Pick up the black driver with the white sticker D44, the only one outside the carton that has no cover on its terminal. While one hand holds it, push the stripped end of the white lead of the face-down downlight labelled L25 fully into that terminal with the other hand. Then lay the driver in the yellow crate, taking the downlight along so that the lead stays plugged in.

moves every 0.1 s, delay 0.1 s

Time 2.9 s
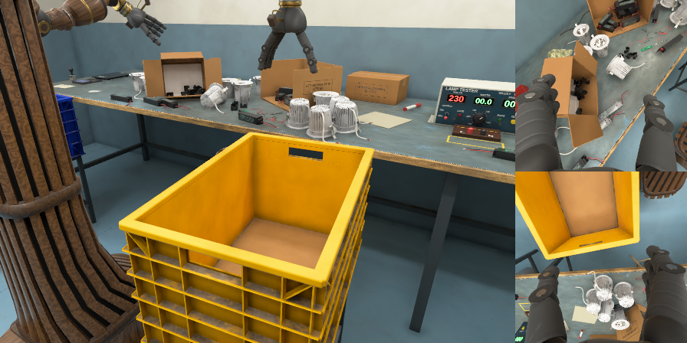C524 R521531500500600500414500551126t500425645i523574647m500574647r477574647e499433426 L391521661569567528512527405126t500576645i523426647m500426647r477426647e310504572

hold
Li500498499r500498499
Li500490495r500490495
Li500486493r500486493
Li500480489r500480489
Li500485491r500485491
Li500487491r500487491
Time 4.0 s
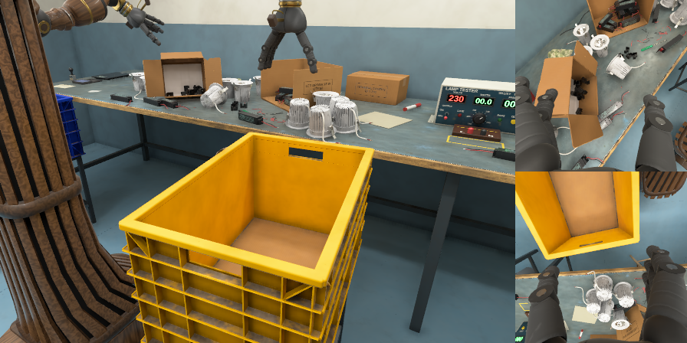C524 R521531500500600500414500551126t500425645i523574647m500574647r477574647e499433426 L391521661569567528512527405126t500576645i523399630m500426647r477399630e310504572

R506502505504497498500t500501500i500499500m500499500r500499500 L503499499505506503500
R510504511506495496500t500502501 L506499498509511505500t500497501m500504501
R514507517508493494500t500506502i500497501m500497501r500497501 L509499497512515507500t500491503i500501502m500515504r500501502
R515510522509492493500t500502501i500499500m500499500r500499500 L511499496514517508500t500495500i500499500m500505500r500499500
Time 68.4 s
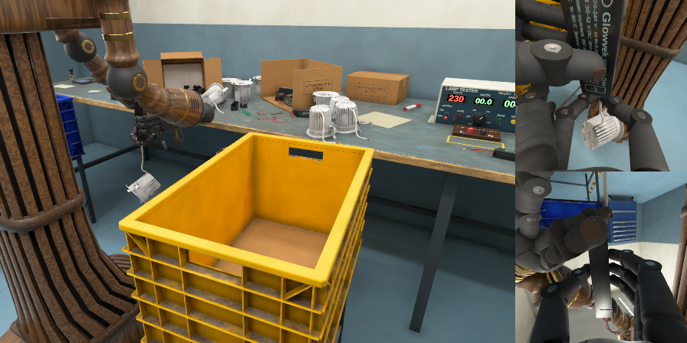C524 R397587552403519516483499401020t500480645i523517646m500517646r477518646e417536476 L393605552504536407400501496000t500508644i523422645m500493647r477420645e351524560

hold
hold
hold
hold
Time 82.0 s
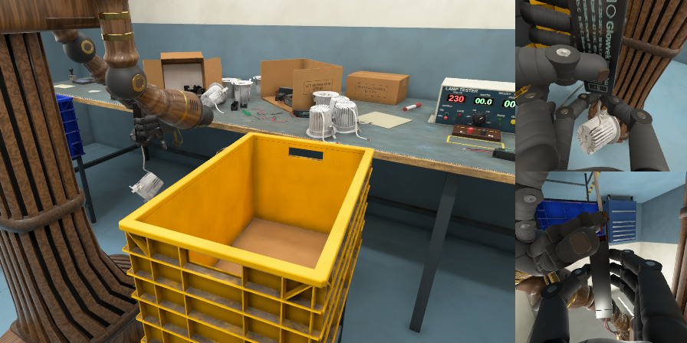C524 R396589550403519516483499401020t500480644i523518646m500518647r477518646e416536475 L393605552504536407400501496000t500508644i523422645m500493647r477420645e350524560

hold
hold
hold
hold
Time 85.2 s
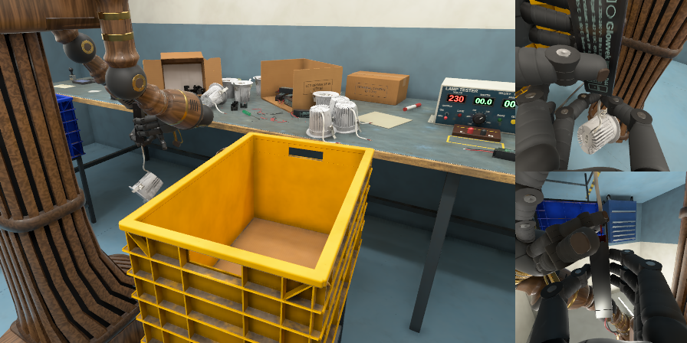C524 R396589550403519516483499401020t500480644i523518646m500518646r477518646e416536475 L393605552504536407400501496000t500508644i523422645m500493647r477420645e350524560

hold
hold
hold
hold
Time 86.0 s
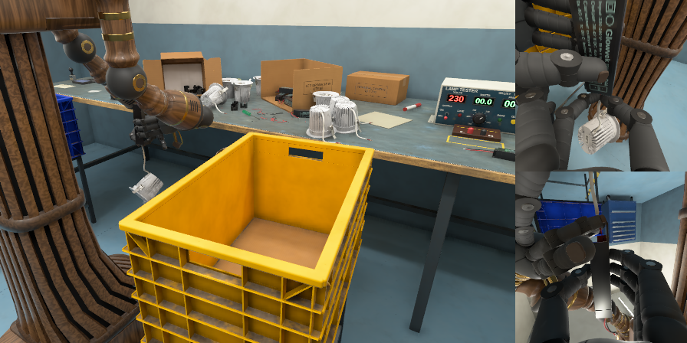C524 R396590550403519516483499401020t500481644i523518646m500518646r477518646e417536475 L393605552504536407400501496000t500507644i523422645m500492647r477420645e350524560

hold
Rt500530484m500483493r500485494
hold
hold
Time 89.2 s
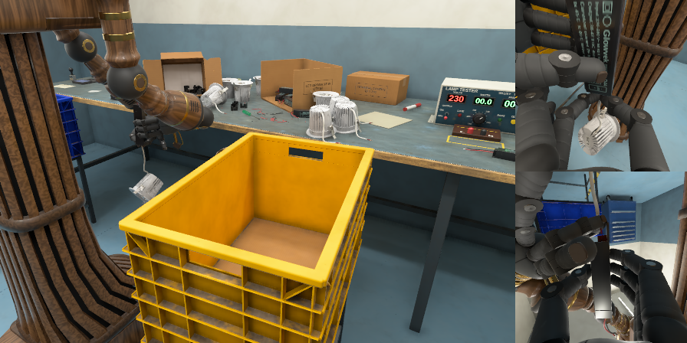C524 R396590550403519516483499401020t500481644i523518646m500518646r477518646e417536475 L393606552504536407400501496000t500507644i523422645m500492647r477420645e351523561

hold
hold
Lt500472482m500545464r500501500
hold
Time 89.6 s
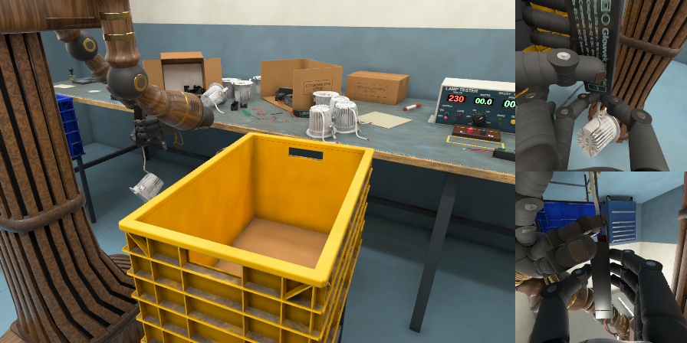C524 R396590550403519516483499401020t500481644i523518646m500518646r477518646e417536475 L393606552504536407400501496000t500507644i523422645m500492647r477421645e351523562

hold
Lr500501500
Lt500484492m500528484
Lt500498499m500503499r500499500
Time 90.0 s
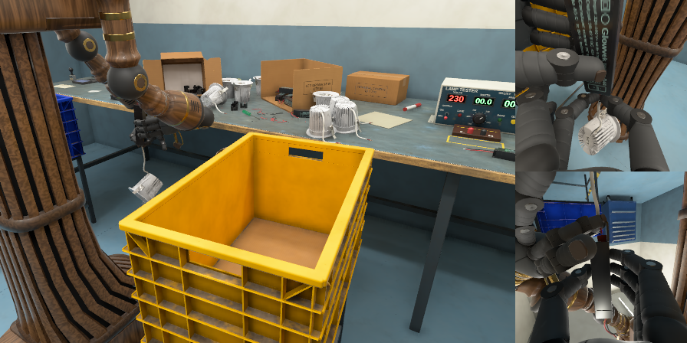C524 R396590550403519516483499401020t500481644i523519646m500518646r477518646e417536475 L393606552504536407400501496000t500507644i523422645m500492647r477422645e351523562

Lt500501500m500499500r500499500
Lt500503500m500498500
Lt500504500m500498499
Lt500507500i500494497m500495499r500495497
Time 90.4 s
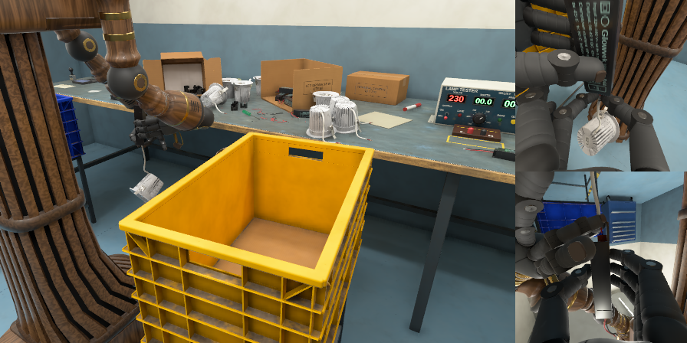C524 R396590550403519516483499401020t500481644i523519647m500518646r477518646e417536475 L393606552504536407400501496003t500509644i523422645m500489648r477421645e351523562

Lt500508501i500486492m500495499r500486492
Ri500481493 Lt500509501i500486492m500497499
Lt500509501i500487491r500487491
Lt500508501i500489492r500488491
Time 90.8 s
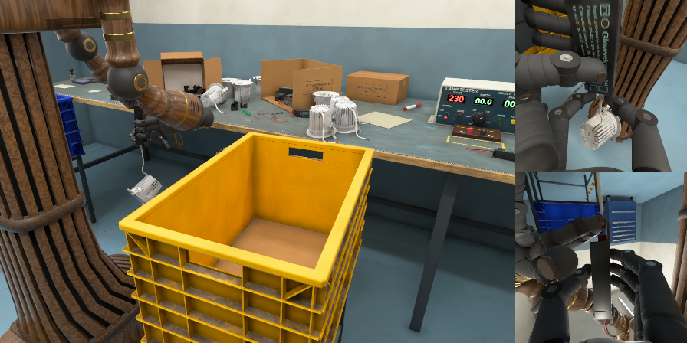C524 R396590550403519516483499401020t500481644i523519647m500518646r477518646e417536475 L393606552504536407400501496013t500516644i523408637m500485647r477408637e351523562

Lt500507501i500491492
hold
Lt500503501i500497497m500501500r500497498
Lt500501501
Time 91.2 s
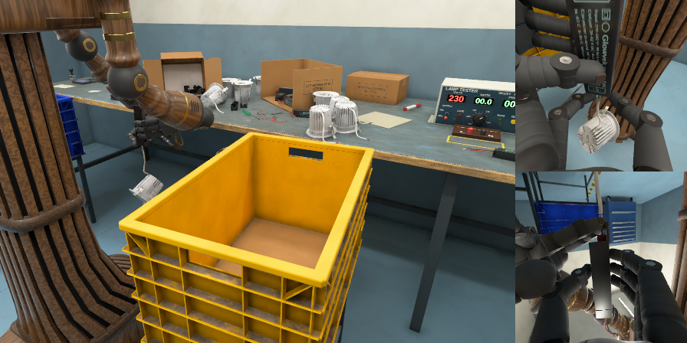C524 R396591550403519516483499401020t500481644i523518647m500518646r477518646e417536475 L393606552504535407400501496019t500522645i523402633m500485647r477398630e351523561

Lt500499501r500499499
Lt500495498i500497497m500508497r500501501
R499497500 L500500500t500494498i500499499r500502502
R498493501 Lt500494498i500501501m500508497r500503503
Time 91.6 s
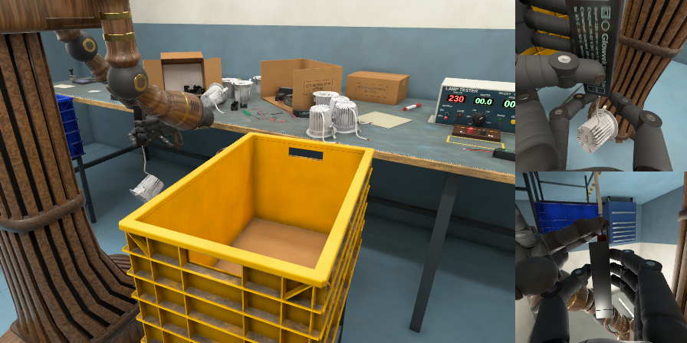C524 R396590550403519516483499401020t500481644i523518647m500518646r477518646e417536475 L393606552504535407400501496015t500521645i523401633m500488646r477399631e351523561

R498491503 Li500502501r500504503
R499494502 Lt500496499i500502501m500504499r500504503
Lt500496499i500502502m500505499r500504503
Lt500500501i500493494m500491503r500494495
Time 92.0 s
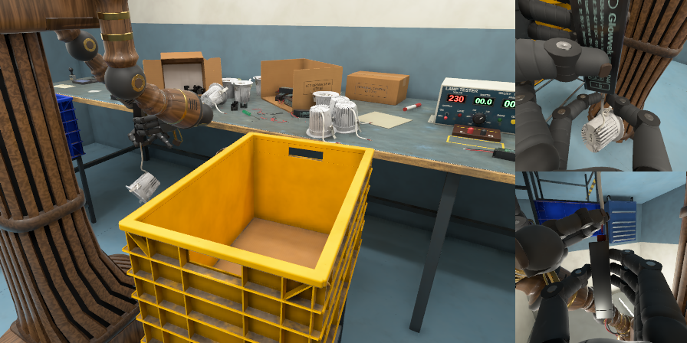C524 R396588551403519516483499401020t500481644i523518647m500518646r477518646e416536475 L393606552504536407400501496004t500516643i523404635m500494644r477404635e352523562

R501499500 Lm500489504
Lm500488504
Lm500496501
Lm500500499
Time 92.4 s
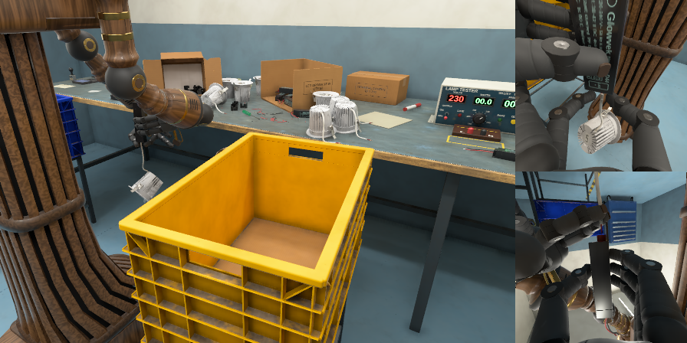C524 R396588551403519516483499401020t500481644i523518647m500518646r477518646e416536475 L393606552504535407400501496016t500516644i523398629m500483648r477398630e352523562

Lm500502499
hold
Lm500501500
hold
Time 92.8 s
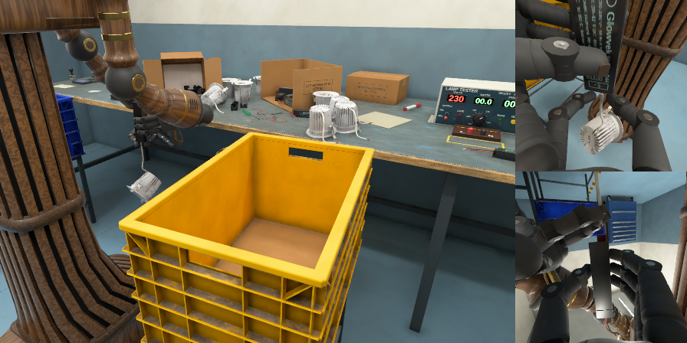C524 R396588551403519516483499401020t500481644i523518647m500518646r477518646e416536475 L393606552504536407400501496014t500517645i523397629m500485647r477398629e352523562

hold
hold
hold
hold
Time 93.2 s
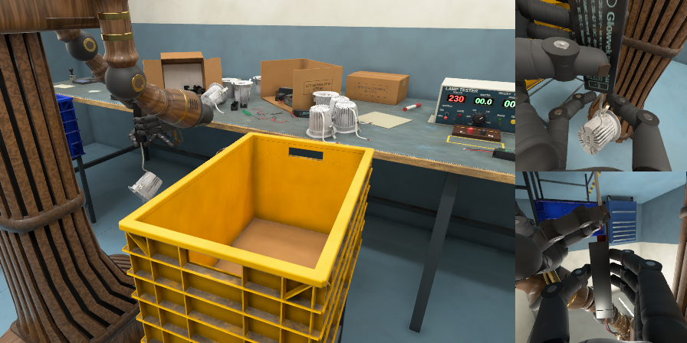C524 R396588551403519516483499401020t500481644i523518647m500518646r477518646e416536475 L393606552504536407400501496013t500517645i523397629m500485647r477398629e352523562

hold
hold
hold
hold
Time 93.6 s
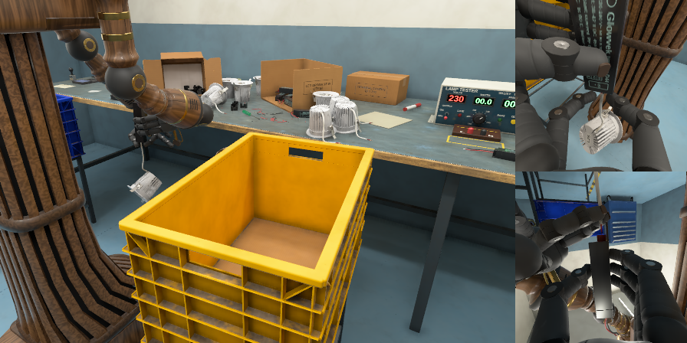C524 R396588551403519516483499401020t500481644i523518647m500518646r477518646e416536475 L393606552504536407400501496013t500517645i523397629m500485647r477398629e352523562

hold
hold
hold
hold
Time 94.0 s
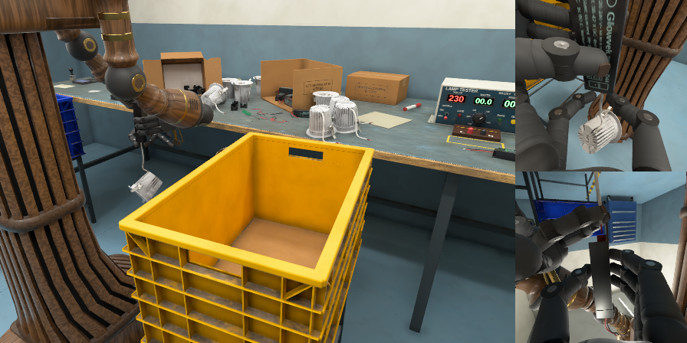C524 R396588551403519516483499401020t500481644i523518647m500518646r477518646e416536475 L393606552504536407400501496013t500517645i523397629m500485647r477398629e352523562

hold
hold
hold
hold
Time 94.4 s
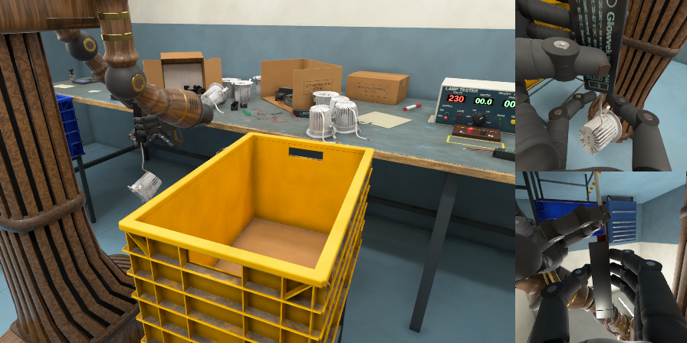C524 R396588551403519516483499401020t500481644i523518647m500518646r477518646e416536475 L393606552504536407400501496013t500517645i523397629m500485647r477398629e352523562

hold
hold
hold
hold
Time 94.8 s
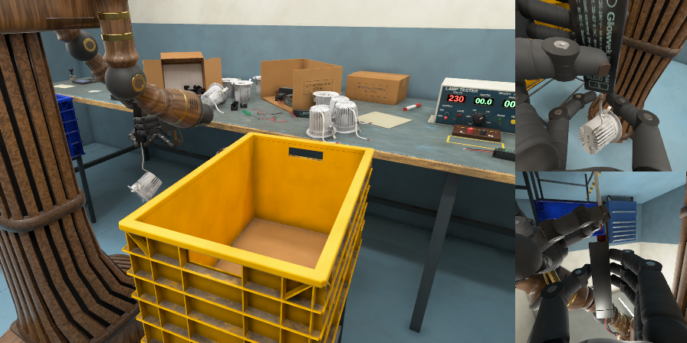C524 R396588551403519516483499401020t500481644i523518647m500518646r477518646e416536475 L393606552504536407400501496013t500517645i523397629m500485647r477398629e352523562

hold
hold
hold
hold
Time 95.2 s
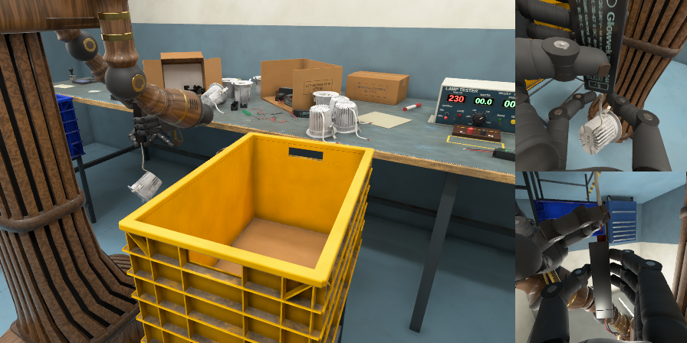C524 R396588551403519516483499401020t500481644i523518647m500518646r477518646e416536475 L393606552504536407400501496013t500517645i523397629m500485647r477398629e352523562

hold
hold
hold
hold
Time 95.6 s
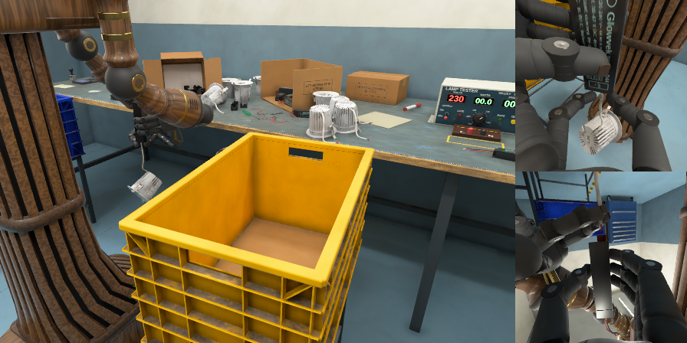C524 R396588551403519516483499401020t500481644i523518647m500518646r477518646e416536475 L393606552504536407400501496013t500517645i523397629m500485647r477398629e352523562

hold
hold
hold
hold
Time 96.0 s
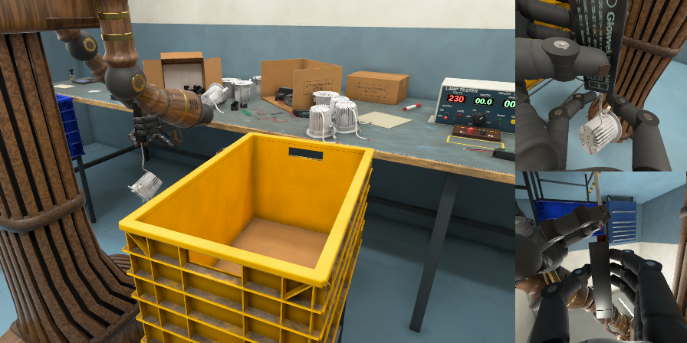C524 R396588551403519516483499401020t500481644i523518647m500518646r477518646e416536475 L393606552504536407400501496013t500517645i523397629m500485647r477398629e352523562

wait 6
Lt500496500m500505500
hold
Lt500496500m500505500
Lt500496500m500505500
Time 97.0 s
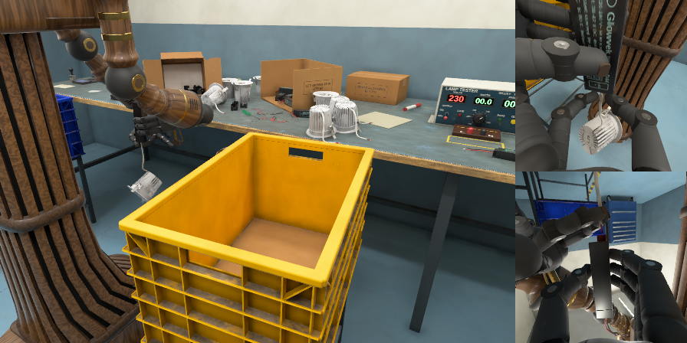C524 R396588551403519516483499401020t500481644i523518647m500518646r477518646e416536475 L393606552504536407400501496007t500514645i523397629m500489647r477398629e352523562

Lt500496500m500505500
Rt500529485i500481492 Lt500496501m500505500
Lt500494498i500501501m500511495
Lt500482491i500505504m500528483r500503502
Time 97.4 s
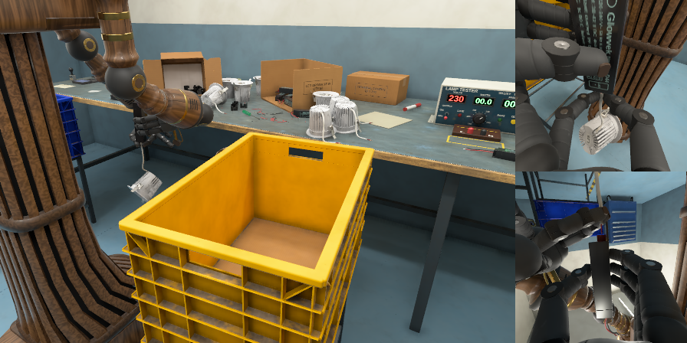C524 R396588551403519516483499401020t500481644i523518646m500518646r477518646e416536475 L393606552504536407400501496001t500511645i523397629m500492648r477398629e352523562

Lt500471482i500506505m500542468r500506505
Lt500470481i500506505m500544465r500506505
Li500506505r500506505
Li500506505r500506505
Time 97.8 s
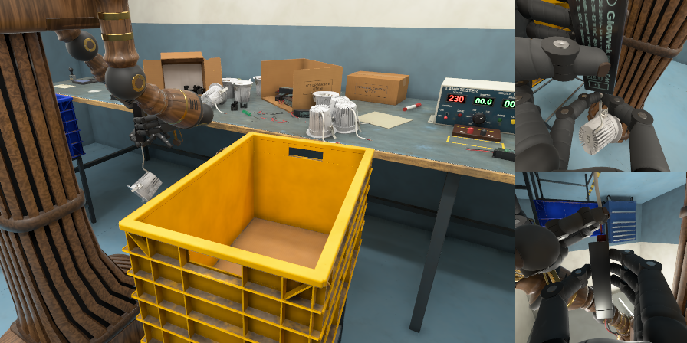C524 R396588551403519516483499401020t500481644i523518646m500518646r477518646e416536475 L393606552504536407400501496000t500509644i523404634m500494646r477404634e352523562

Li500507505r500507505
Li500507504r500507505
Li500507504r500504503
Li500507504r500504502
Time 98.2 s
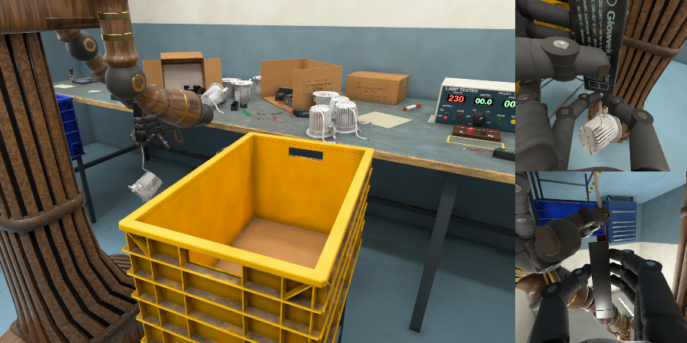C524 R396588551403519516483499401020t500481644i523518646m500518646r477518646e416536475 L393606552504536407400501496000t500509644i523412640m500494646r477410640e352523562

Li500507504r500502501
Li500507504
Lr500503502
hold
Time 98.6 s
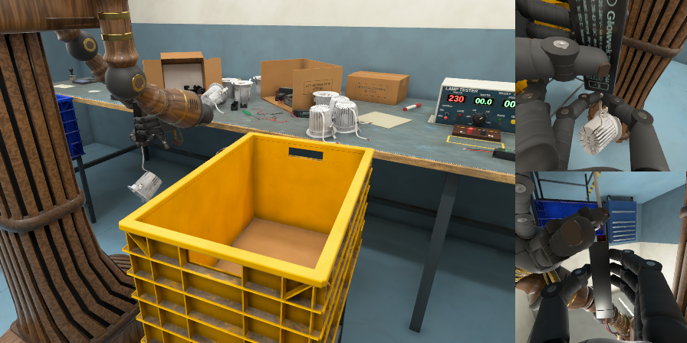C524 R396588551403519516483499401020t500481644i523518646m500518646r477518646e416536475 L393606552504536407400501496000t500509644i523420644m500494646r477413641e352523562

R500500499 L500499500
L500498500
R499501499 Lr500499499
L500498500
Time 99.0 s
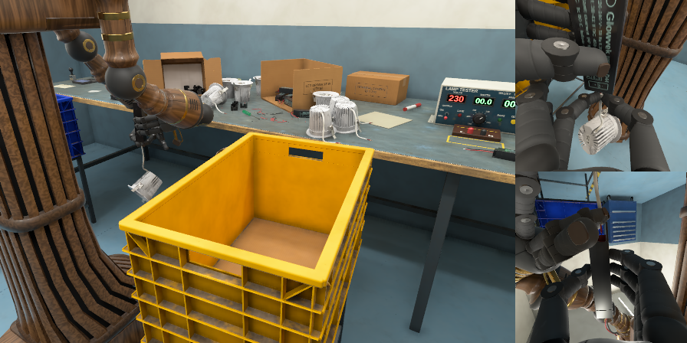C524 R396588551403519516483499401020t500481644i523518646m500518646r477518646e416536475 L393606552504536407400501496000t500509644i523421645m500494646r477416643e351523561

R499502499 L500497500
L501496500r500502501
R499502499
hold
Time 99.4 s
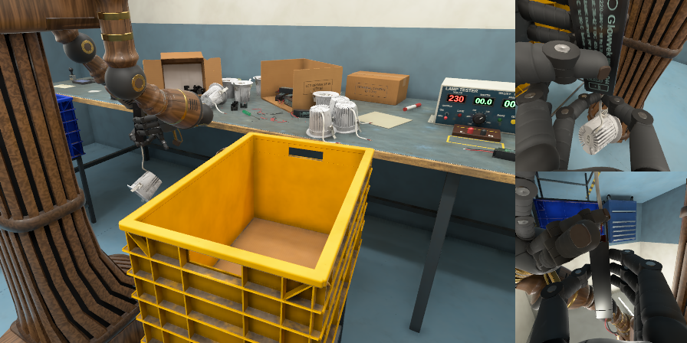C524 R396588551403519516483500401020t500481644i523518646m500518646r477518646e416536475 L393605551504536407400501496000t500509644i523421645m500494646r477416643e350524559

hold
hold
hold
hold
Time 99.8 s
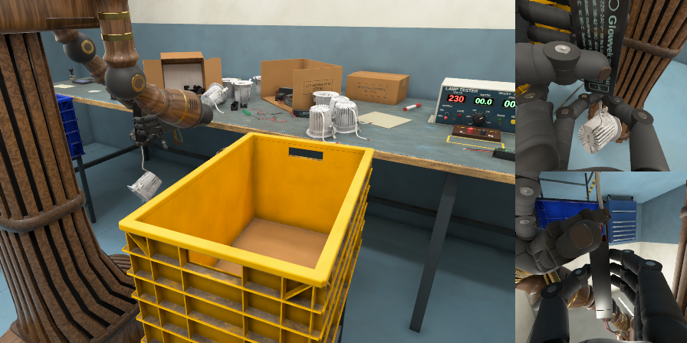C524 R396588551403519516483500401020t500481644i523518646m500518646r477518646e416536475 L393605551504536407400501496000t500509644i523421645m500494646r477417643e350524560

hold
hold
hold
hold
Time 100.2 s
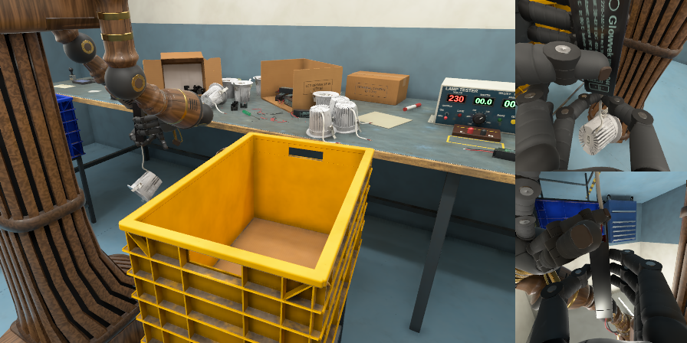C524 R396588551403519516483500401020t500481644i523518646m500518646r477518646e416536475 L393605551504536407400501496000t500509644i523421645m500494646r477417643e350524560

R499503498
hold
hold
hold
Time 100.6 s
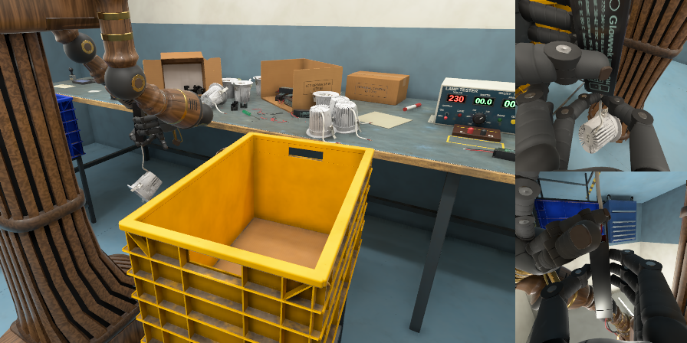C524 R396588551403519516483500401020t500481644i523518646m500518646r477518646e416536475 L393605551504536407400501496000t500509644i523421645m500494646r477417643e350524560

hold
hold
hold
R499504498
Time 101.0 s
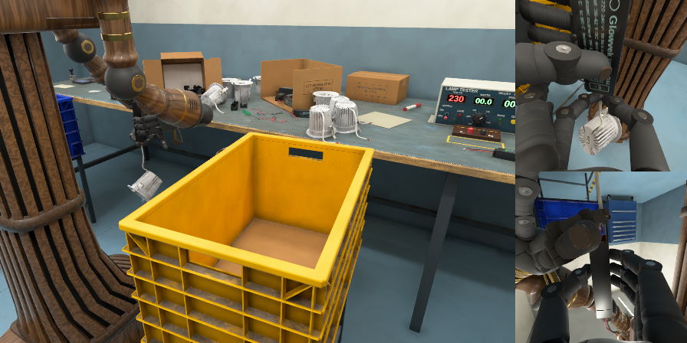C524 R396588551403519516483500401020t500481644i523518646m500518646r477518646e416536475 L393605551504536407400501496000t500509644i523421645m500494646r477417643e350524560

R499505497
R499506497
R499506497
hold
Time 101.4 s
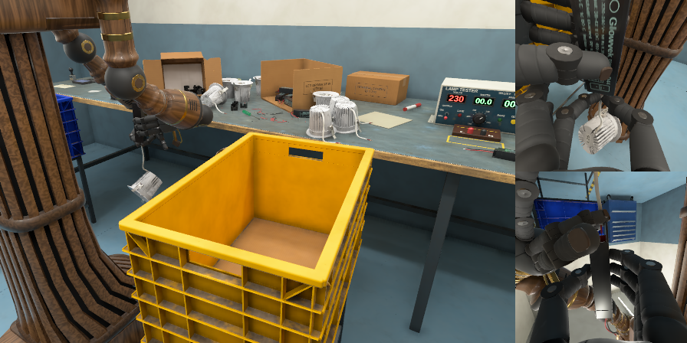C524 R395588550403518516483500401020t500481644i523518646m500518646r477518646e416536475 L393605551504536407400501496000t500509644i523421645m500494646r477417643e351524560

hold
hold
hold
R500506498
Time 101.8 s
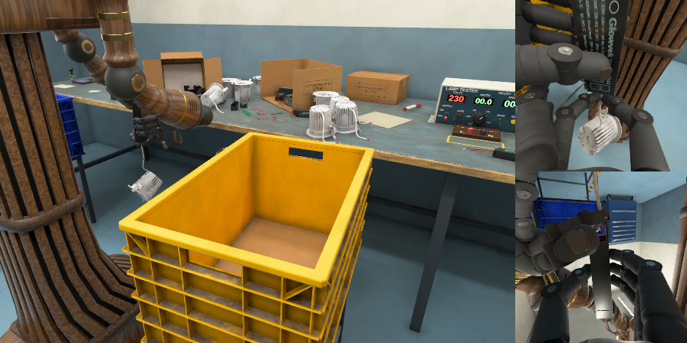C524 R395588550403518516483500401020t500481644i523518646m500518646r477518646e416536475 L393605551504536407400501496000t500509644i523421645m500494646r477417643e351524560

R501507498
R501507498
R500505499
hold
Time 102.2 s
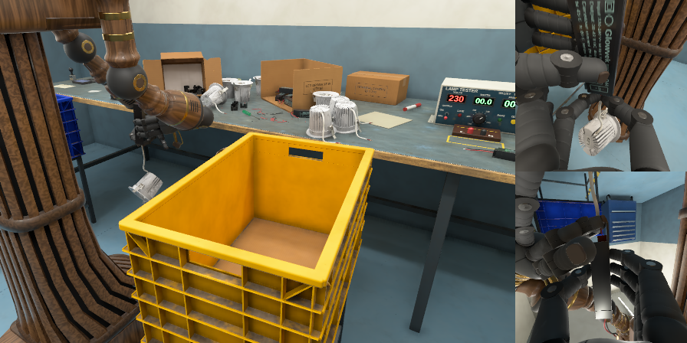C524 R396590550403518516483499401020t500481644i523518646m500518646r477518646e417536475 L393605552504536407400501496000t500508644i523421645m500493647r477417643e351524560

hold
hold
hold
hold
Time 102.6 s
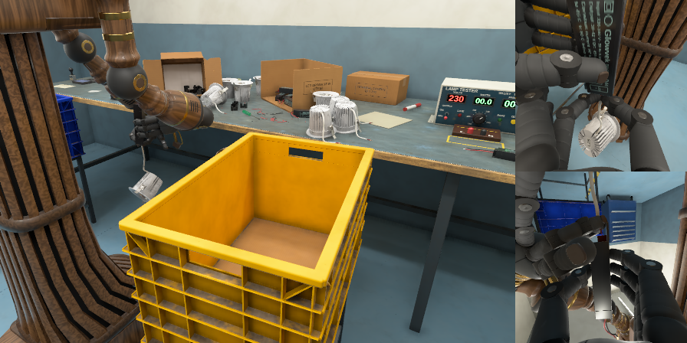C524 R396590550403518516483499401020t500481644i523518646m500518646r477518646e417536475 L393605552504536407400501496000t500508644i523421645m500493647r477417643e351524560

hold
hold
hold
hold
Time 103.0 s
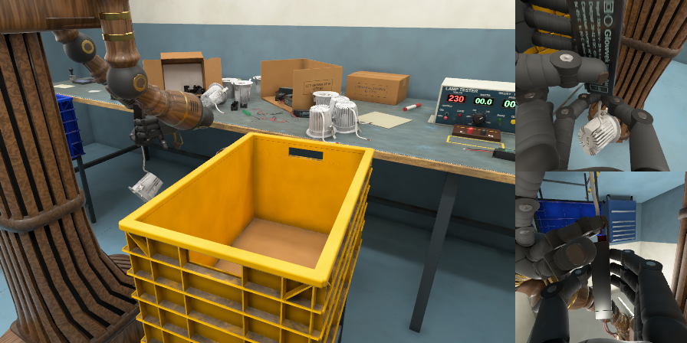C524 R396590550403518516483499401020t500481644i523518646m500518646r477518646e417536475 L393605552504536407400501496000t500508644i523421645m500493647r477417643e351524560

hold
hold
hold
hold
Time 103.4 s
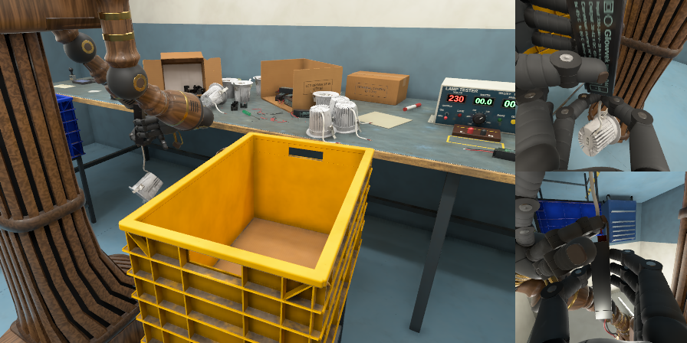C524 R396590550403518516483499401020t500481644i523518646m500518646r477518646e417536475 L393605552504536407400501496000t500508644i523421645m500493647r477417643e351524560

hold
hold
hold
hold
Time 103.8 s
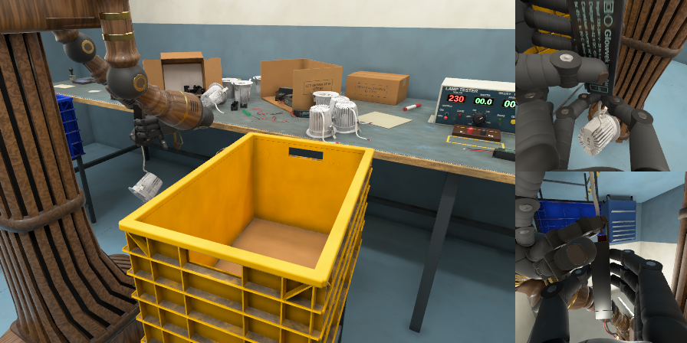C524 R396590550403518516483499401020t500481644i523518646m500518646r477518646e417536475 L393605552504536407400501496000t500508644i523421645m500493647r477417643e351524560

hold
hold
hold
hold
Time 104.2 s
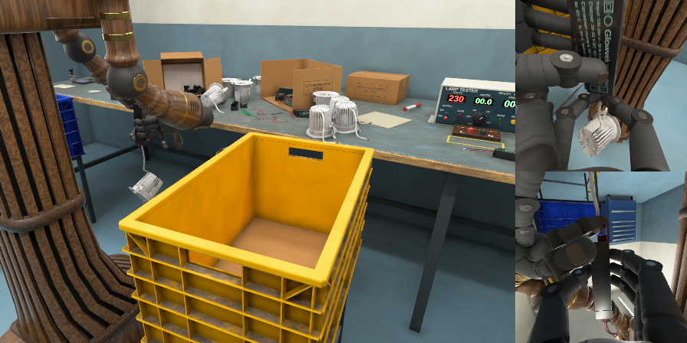C524 R396590550403518516483499401020t500481644i523518646m500518646r477518646e417536475 L393605552504536407400501496000t500508644i523421645m500493647r477417643e351524560

hold
hold
hold
hold
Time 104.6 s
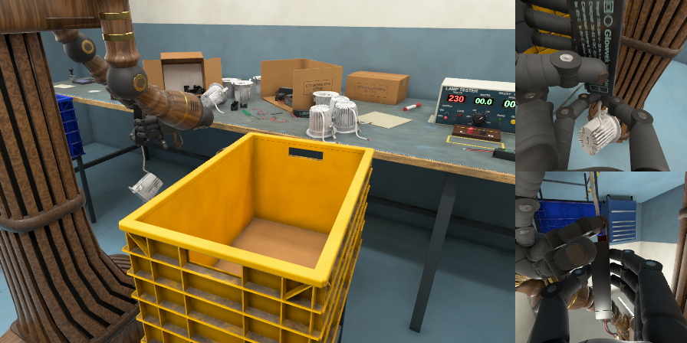C524 R396590550403518516483499401020t500481644i523518646m500518646r477518646e417536475 L393605552504536407400501496000t500508644i523421645m500493647r477417643e351524560

hold
hold
hold
hold
